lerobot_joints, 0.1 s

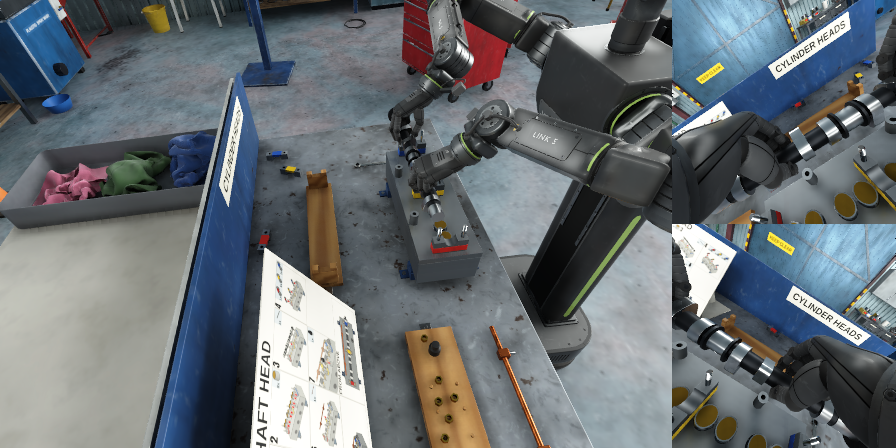R joints 118 36 -109 124 64 -64 102, 485 -34 235, 7 22 -97, 100 1 7, 14, tips 13 27 104, 21 54 105, 5 52 106, -8 35 47, -18 34 43. L joints 126 54 -118 130 65 -59 89, 485 141 235, 8 -19 -98, -100 -2 -8, 9, tips 12 -26 104, 20 -49 105, 5 -46 105, -9 -37 48, -18 -34 43. Torso joints 702. Base. Camera 672 728 773, 1 -68 -73, -99 8 -9
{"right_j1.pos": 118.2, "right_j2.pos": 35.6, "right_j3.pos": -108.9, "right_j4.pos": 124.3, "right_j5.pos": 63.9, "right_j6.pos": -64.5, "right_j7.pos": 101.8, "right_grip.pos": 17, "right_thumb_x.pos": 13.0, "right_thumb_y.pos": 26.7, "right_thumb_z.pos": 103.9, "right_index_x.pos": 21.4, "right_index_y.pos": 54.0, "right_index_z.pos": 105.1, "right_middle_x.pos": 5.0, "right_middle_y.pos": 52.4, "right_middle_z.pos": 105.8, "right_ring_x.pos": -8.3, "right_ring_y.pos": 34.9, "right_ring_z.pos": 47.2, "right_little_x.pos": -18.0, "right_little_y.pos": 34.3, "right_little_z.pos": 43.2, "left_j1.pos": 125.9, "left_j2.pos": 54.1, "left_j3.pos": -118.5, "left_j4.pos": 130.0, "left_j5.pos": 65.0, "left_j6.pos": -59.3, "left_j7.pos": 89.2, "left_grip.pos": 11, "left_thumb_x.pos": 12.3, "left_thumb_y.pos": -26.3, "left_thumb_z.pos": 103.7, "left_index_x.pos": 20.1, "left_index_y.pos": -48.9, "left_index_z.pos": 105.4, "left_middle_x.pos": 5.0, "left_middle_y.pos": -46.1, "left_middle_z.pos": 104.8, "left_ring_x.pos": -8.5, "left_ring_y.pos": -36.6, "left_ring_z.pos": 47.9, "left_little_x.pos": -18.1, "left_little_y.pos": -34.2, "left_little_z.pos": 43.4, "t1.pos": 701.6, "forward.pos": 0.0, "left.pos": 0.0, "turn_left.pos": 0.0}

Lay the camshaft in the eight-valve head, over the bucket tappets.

{"right_j1.pos": 117.5, "right_j2.pos": 36.2, "right_j3.pos": -109.8, "right_j4.pos": 132.6, "right_j5.pos": 59.8, "right_j6.pos": -67.6, "right_j7.pos": 109.3, "right_grip.pos": 0, "right_thumb_x.pos": 19.4, "right_thumb_y.pos": 68.6, "right_thumb_z.pos": 76.0, "right_index_x.pos": 16.5, "right_index_y.pos": 31.2, "right_index_z.pos": 94.3, "right_middle_x.pos": 3.7, "right_middle_y.pos": 28.2, "right_middle_z.pos": 90.5, "right_ring_x.pos": -8.4, "right_ring_y.pos": 35.0, "right_ring_z.pos": 46.9, "right_little_x.pos": -17.8, "right_little_y.pos": 34.7, "right_little_z.pos": 43.4, "left_j1.pos": 125.4, "left_j2.pos": 57.2, "left_j3.pos": -119.8, "left_j4.pos": 138.6, "left_j5.pos": 60.3, "left_j6.pos": -61.9, "left_j7.pos": 95.0, "left_grip.pos": 0, "left_thumb_x.pos": 19.5, "left_thumb_y.pos": -68.8, "left_thumb_z.pos": 75.4, "left_index_x.pos": 14.9, "left_index_y.pos": -23.7, "left_index_z.pos": 91.6, "left_middle_x.pos": 3.6, "left_middle_y.pos": -25.6, "left_middle_z.pos": 90.1, "left_ring_x.pos": -8.5, "left_ring_y.pos": -36.3, "left_ring_z.pos": 47.7, "left_little_x.pos": -17.8, "left_little_y.pos": -34.2, "left_little_z.pos": 43.3, "t1.pos": 702.0, "forward.pos": 0.0, "left.pos": 0.0, "turn_left.pos": 0.0}
